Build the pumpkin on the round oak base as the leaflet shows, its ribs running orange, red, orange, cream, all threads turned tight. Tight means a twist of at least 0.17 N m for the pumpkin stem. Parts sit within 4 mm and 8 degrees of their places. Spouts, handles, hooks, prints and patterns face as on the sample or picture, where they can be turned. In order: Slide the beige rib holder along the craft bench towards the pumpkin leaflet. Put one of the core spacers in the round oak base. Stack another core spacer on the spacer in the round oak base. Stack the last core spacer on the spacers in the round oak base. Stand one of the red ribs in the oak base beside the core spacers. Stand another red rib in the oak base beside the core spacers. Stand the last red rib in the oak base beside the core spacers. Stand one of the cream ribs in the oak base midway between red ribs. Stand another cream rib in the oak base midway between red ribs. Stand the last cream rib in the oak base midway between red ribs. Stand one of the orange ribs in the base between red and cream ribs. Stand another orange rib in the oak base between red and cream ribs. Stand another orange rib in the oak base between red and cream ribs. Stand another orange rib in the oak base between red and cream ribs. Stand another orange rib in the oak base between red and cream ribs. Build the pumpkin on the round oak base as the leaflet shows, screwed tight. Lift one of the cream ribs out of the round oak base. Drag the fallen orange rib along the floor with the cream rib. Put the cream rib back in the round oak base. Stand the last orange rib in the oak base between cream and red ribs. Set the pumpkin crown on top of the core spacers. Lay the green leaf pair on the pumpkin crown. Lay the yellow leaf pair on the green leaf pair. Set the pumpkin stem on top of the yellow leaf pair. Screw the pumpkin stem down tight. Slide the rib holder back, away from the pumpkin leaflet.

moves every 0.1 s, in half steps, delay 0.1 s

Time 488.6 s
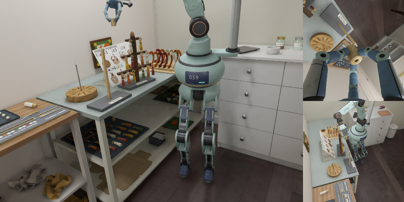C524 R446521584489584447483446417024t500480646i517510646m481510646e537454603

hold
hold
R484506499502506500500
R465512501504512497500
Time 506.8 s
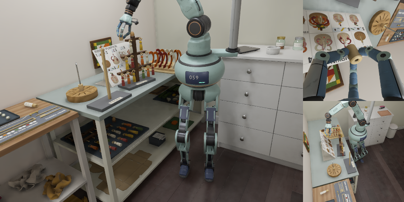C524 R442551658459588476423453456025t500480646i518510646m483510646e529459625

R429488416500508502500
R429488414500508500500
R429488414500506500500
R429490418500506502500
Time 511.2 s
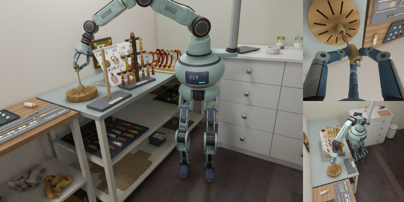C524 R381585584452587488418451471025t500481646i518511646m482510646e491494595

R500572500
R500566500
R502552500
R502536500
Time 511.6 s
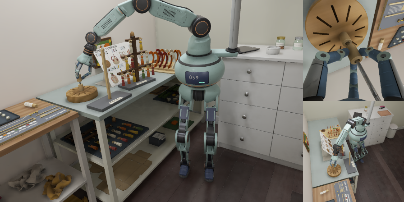C524 R381601584452587488418451471025t500481645i518511646m482511646e486504594

R502518500
hold
hold
Rm517493491
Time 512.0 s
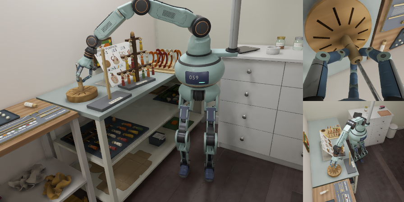C524 R381603584452587488418451471025t500481645i518512646m482511646e486505594

R500500500t500507497i489494495m513494494
Rt500502499i496498498m505498498
Rt500499500i501501500m499501500
Rt500497500i502502500m497502500
Rt500495500i504502500m496502500
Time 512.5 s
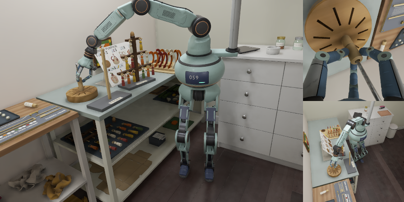C524 R381604584452587488418451471029t500479646i520513646m480512647e486505594

Rt500493500i506502500m495503499
Rt500494501i504501501m496502500
hold
hold
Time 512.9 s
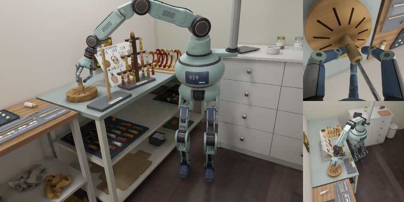C524 R381603584452587488418451471041t500472646i525515647m476515646e486505594

hold
R502498500
R515490503
R528482507
R539472511
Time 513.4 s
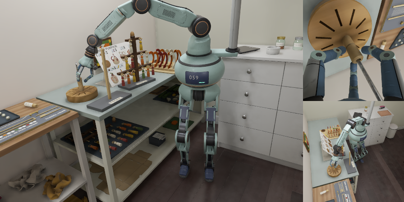C524 R384602584452587488418451471041t500472646i525515647m475515646e486503594

R546468518500502498500t500498500i502500500m498500500
R546456536497504496500
R545446554497506493500
R544438569496508491500
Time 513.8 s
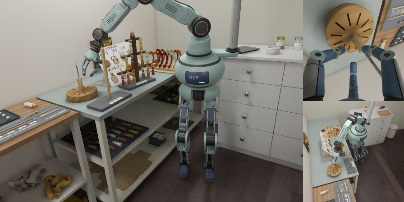C524 R393594590453587488417452473043t500470646i526515647m474515646e492491596

R539436578496510491500
R538436582496512489500
R539438586496512489500
R537442589496512489500
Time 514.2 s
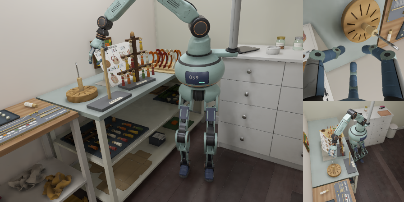C524 R402580607458590489412457481044t500470646i526515647m474515646e500479603

R540448590495512487500
R540452592495514487500
R542458594498514488500
R545466595498514490500
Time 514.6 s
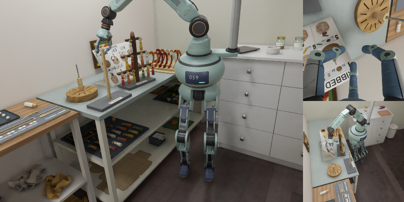C524 R411569627465593489407464491044t500470646i526515647m474515646e507472612

R549474596500516490500
R553484598500516488500
R555492593500514490500
R558498593502514491500
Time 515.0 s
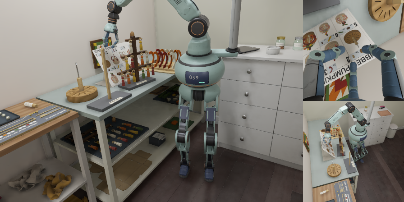C524 R423564647471595491404471502044t500470646i526515647m474515646e512469620

R562504592502514491500
R564508592503514493500
R566510591503514495500
R568510589503514495500
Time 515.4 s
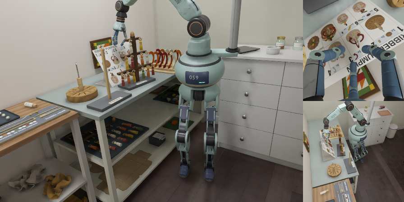C524 R437565667475597496404476512044t500470646i526515647m474515646e517467627

R568512587503512495500
R567514585504512497500
R567514585504512497500
R568516587506512497500
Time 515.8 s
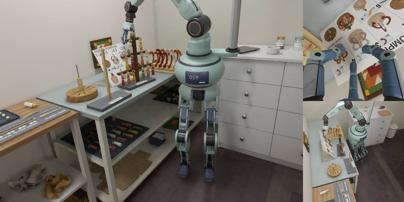C524 R452568687477597500405477520044t500470646i526515647m474515646e522466635

R566520587506512499500
R564522590504512499500
R560524588504512499500
R556530591504512499500
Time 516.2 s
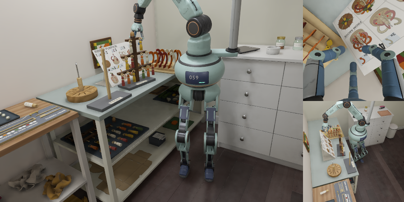C524 R466572706477597504407477528044t500470646i526515647m474515646e526467644

R552534592504512499500
R542542594504512501500
R532550594502512502500
R518558592502512502500
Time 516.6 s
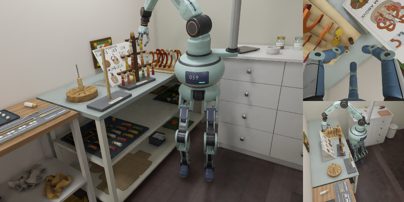C524 R477582729478597508410476537044t500470646i526515647m474515646e528475661

R504564587502512502500
R491572579502512502500
R481578573504510501500
R476576556502508502500
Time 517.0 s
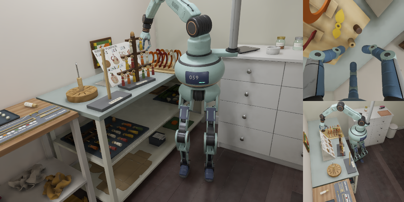C524 R476597747478597511414475544044t500470646i526515647m474515646e525492675

R479568537502506502500
R485554519
R493538505
R498522500
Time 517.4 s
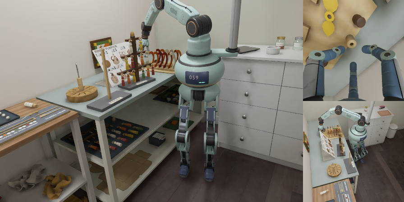C524 R473609752478597512415475546044t500470646i526515647m474515646e522504680

hold
hold
hold
R495514497
R493528493
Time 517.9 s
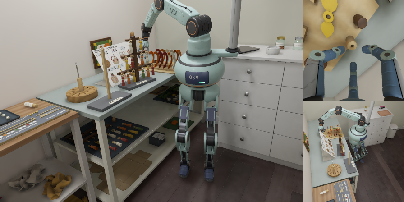C524 R473610752477597512415474546044t500470646i526515647m474515646e522504680

R493538495
R498542498
R500538500
R500528500
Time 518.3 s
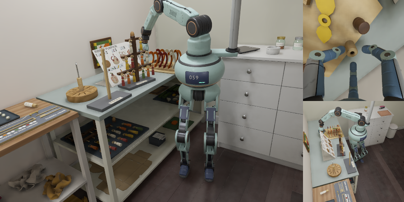C524 R472618751477597512415474546044t500470646i526515647m474515646e520509681

R502516498
hold
R500500500
Rt500505500i495498500m504498500
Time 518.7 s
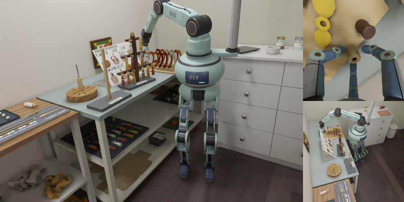C524 R472621751477597512415474546044t500470646i526515647m474515646e520511682

hold
Rt500505500i495497500m504498500
Rt500505500i495497500m504498500
Rt500505500i495497500m504498500
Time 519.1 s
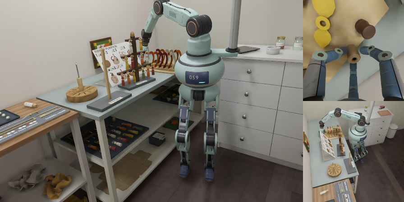C524 R472622751477597512415474546033t500476646i521512647m478512646e520511682

Rt500505500i495497500m504498500
Rt500505500i495497500m504498500
Rt500499500i497499500m501500500
Rt500504498i493496496m506496497
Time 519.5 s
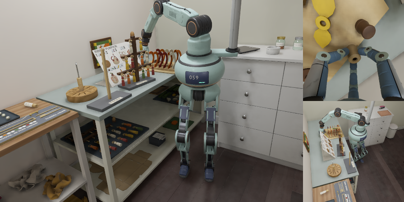C524 R472621751477597512415474546026t500480647i517510648m480511647e520511682

Rt500509496i487493493m513493494
R500500500t500514494i484491490m517491491
R500494500
R500486500i485492492
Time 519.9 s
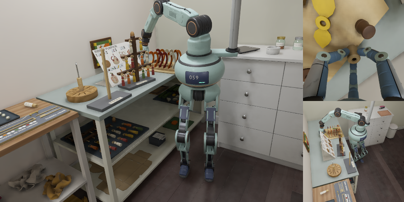C524 R472621751477597512415474546022t500482646i515508646m481510646e520511682

R500476500
R500472500
R500476500m516491492
R500480500
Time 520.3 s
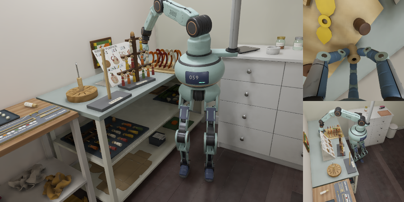C524 R472616751477597513415474546022t500482646i515508646m481510646e521507680

hold
hold
hold
hold
R500484500
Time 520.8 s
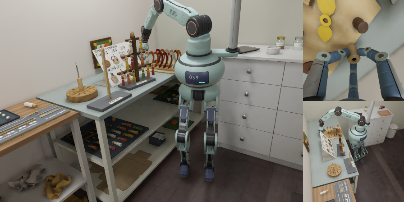C524 R472615751477597512415474546022t500482646i515508646m481510646e521506680

R503464495
R508444480
R512428465
R513418453
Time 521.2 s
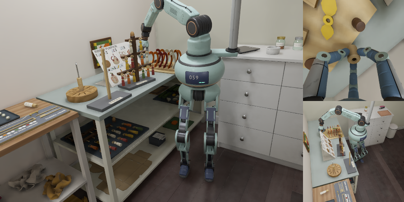C524 R473606748477597513415474546022t500482646i515508646m481510646e523496676

R513416442
R510420435i485494492
R507422429498500498500
R498428425
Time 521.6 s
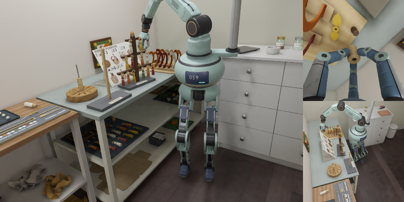C524 R475590737477596513415473546022t500482646i515508646m481510646e526482666

R487434419
R476442415499500496500
R467452415
R457460413498498498500
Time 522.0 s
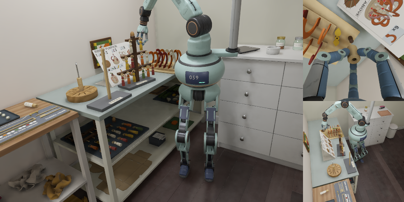C524 R472574718479597513415475546022t500482646i515509646m481510646e528467648

R451468414
R445476415
R441480416500500498500
R437482414500498498500
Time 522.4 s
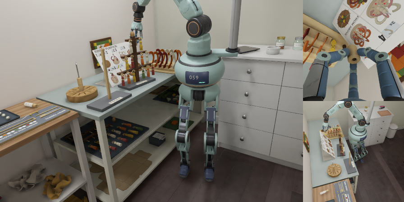C524 R461568699479597512414476546022t500482646i515509646m481510646e526463636

R438484418
R439482418
R439482416498500498500
R439484416
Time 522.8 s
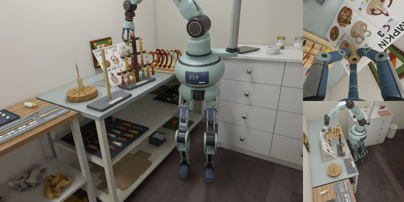C524 R449564683480597512414477545022t500482646i515509646m481510646e523463629

R437486416498498498500
R437486414
R439488416
R439488418i486493493m516490491
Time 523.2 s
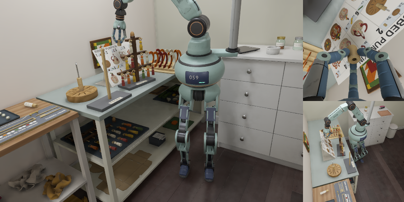C524 R436561665481598511413478545022t500482646i515509646m481510646e518465622

R440490420500498498500
R448494429
R456496441
R467496457
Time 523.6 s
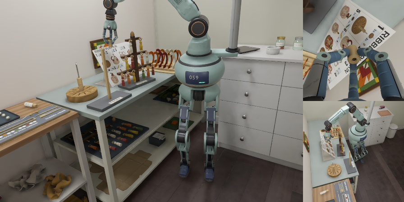C524 R422559646482598511413479544022t500482646i515509646m481510646e510469614

R478496472
R489498486
hold
R500500500
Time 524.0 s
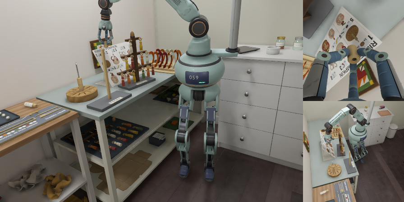C524 R418558640482598511413479544022t500482646i515509646m481510646e509471613

hold
B501500500
B507498500
B519493500
B532489500
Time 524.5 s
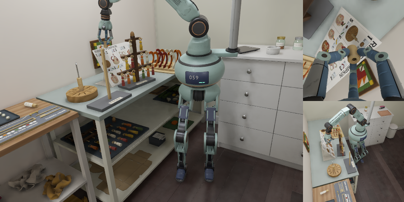C524 R417558639482598510413479544022t500482646i515509646m481510646e507471610

B544485500
B552482500
B557480500
R498502498500500498500 B557480500
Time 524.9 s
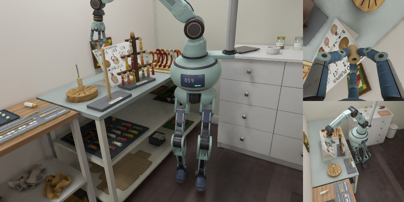C524 R407558625482598511413479544022t500482646i515509646m481510646e498471597

B554482500
B549484500
B539487500
Rt499512494i486494494 B529490500
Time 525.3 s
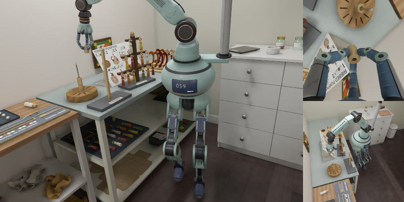C524 R392558603483598511412480544022t500482646i515509646m481510646e483471577

R503498506 B515495500
hold
hold
hold
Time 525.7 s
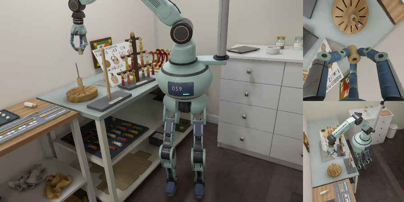C524 R388558597483598511413480544022t500482646i516509646m481510646e478471570

hold
hold
hold
hold
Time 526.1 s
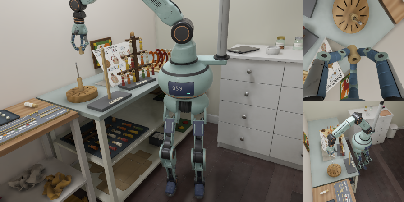C524 R388558597483598510413480544022t500482646i516509646m481510646e478471570

R493494487
R484488468t499512494m516491492
R476488450
R472494440500498498500
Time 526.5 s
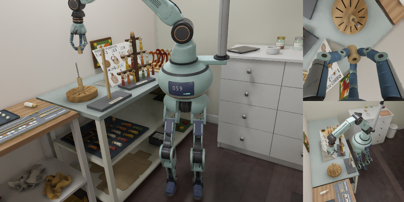C524 R386557594483598510413480544022t500482646i516509647m482510646e478471569

R474510448
R481528463
R490534481
R497530494
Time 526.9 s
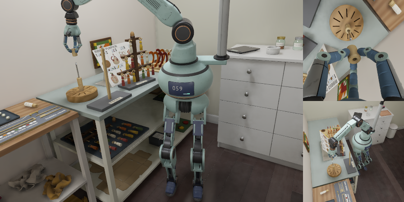C524 R381559583484598510412481543022t500482646i516509647m482511646e474475565

R500520500
hold
hold
hold
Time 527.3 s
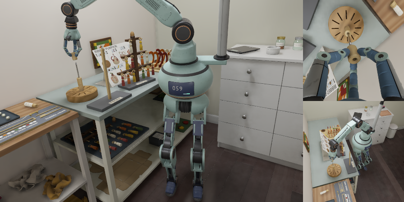C524 R381563583483598510412481543022t500482646i516509647m482511646e473476564

R500502500
R502506500498500502500
R502508500
R502508502499500504500
R502510500
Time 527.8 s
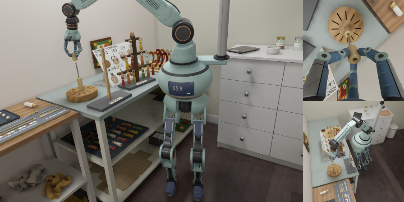C524 R381565583481598509412479544022t500482646i516509647m482511646e473476564

R502510500498500502500
R500510500498500502500
R500510500
R500510500
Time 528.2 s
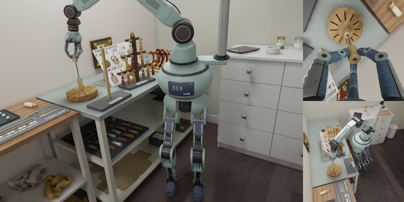C524 R381567583480598508413478544022t500482646i516509647m482511646e473476564

R500512500
R500512500
R502510500
R500508500
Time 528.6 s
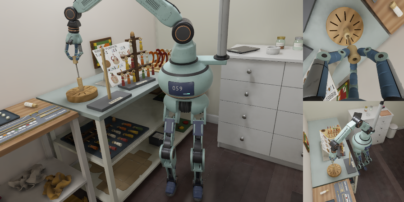C524 R381569583480598508413478544022t500482646i516509647m482511646e473476564

hold
R500500500
hold
hold
R500518500
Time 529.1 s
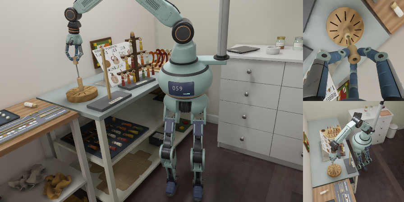C524 R381570583480598508413478544022t500482646i516509647m482511646e473476564

R500538500t499511495i485494493
R500556500
R500564500
R500566500
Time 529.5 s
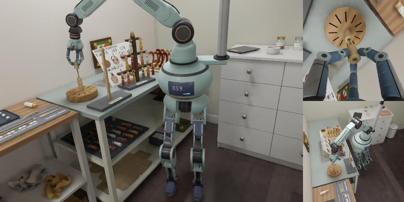C524 R381579583480598508413478544022t500482646i516509647m482511646e470479565

R500560500
R502546500
R502532500
R500516500
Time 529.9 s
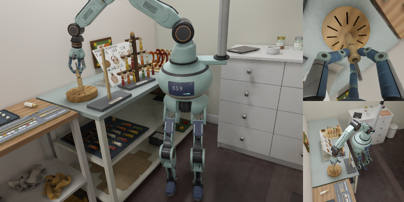C524 R381591583480598508413478544022t500482646i516510647m482511646e466484565

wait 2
Rt499508496i489495495m512493494
Rt500503499i496498499m504497499
Rt500499500i501501500m499500500
Rt500497500i503502500m498501500
Rt500495500i504503500m496502500
Rt500491500i509505500m493504500
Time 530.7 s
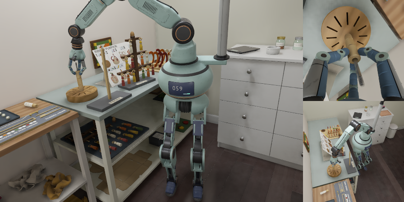C524 R381592583480598508413478544027t500480646i518511647m479512646e466485565

Ri507503500m495503500
Rm498501500
hold
hold
